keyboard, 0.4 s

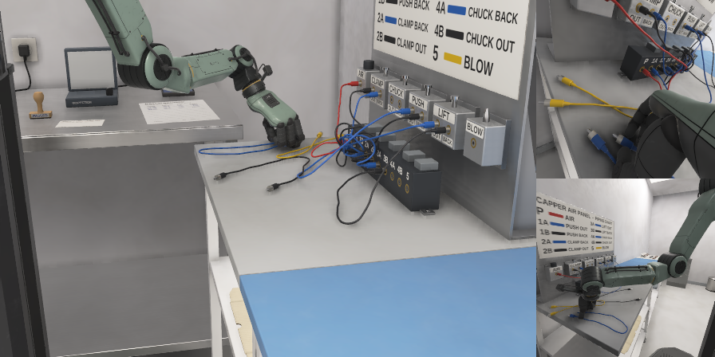R 43 479 1700, 12 97 21, 71 6 -70, 8, tips 22 37 128, 24 75 130, 8 53 89, -13 49 80. Base. Camera 477, 0 32 95, 100 1 0

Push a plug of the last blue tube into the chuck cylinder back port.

> x7 thumb 0 2 0 index 0 -5 0
